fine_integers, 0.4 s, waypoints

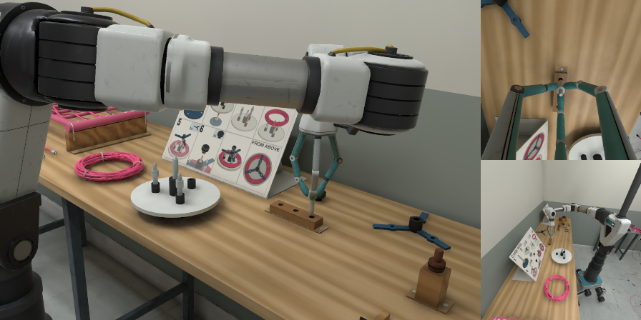R 539 -352 84, 0 0 -100, -77 63 0, 13, tips 0 -13 199, 11 6 199, -11 6 199. Camera -394 -666 522, 83 44 -35, 48 -88 2
53929,-35233,8367,13438,-28386,12,1273,0,-1290,19855,1096,623,19897,-1113,630,19916

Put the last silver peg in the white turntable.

53044,-27336,14610,13444,-28378,14,18,0,-280,19544,-381,-211,19293,340,-230,19320
